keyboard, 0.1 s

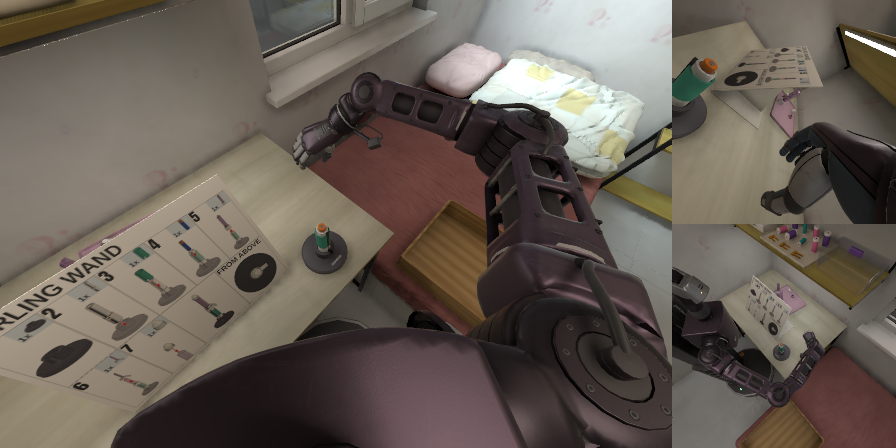R -55 409 414, -22 95 23, -89 -11 -44, 47, tips 12 10 104, 17 69 105, 4 69 105, -11 69 102, -24 71 91. Base. Camera 1356, 0 87 50, 100 0 0

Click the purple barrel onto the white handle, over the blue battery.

> a1 w2 x1
